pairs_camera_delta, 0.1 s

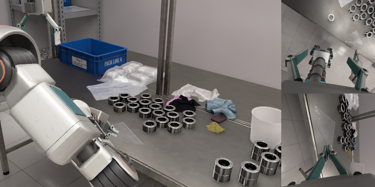R -110 160 1204, 40 34 85, 38 -91 19, 2. L -402 -206 1195, -3 91 41, 95 15 -28, 144. Camera 712, 3 -91 -41

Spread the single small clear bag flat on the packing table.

R: position x=+33 y=-53 z=+0 rotation rx=+0.0 ry=+0.9 rz=+0.4 grip=-2 | L: position x=+0 y=+0 z=+0
